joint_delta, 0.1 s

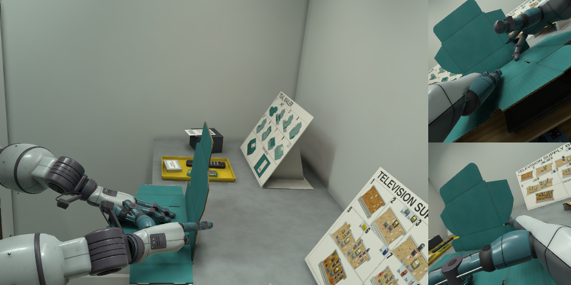R joints 12 12 -2 101 61 -42 12, 651 -110 847, 22 83 -51, 97 -17 15, 119, tips 110 -32 111, 36 167 131, 7 63 150. L joints 17 24 -42 112 -17 -56 48, 570 29 769, 32 -4 -95, -94 14 -32, 35, tips 72 -128 92, 37 -177 120, 6 -189 126. Torso joints 543. Base. Camera 461 -1100 1439, 27 91 -31, 96 -26 8

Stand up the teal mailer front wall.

R507502496484498492499499t500500500i498496503m500512506 L517500501512539460480489t501500500i500501501m500520518 T498 B500500500
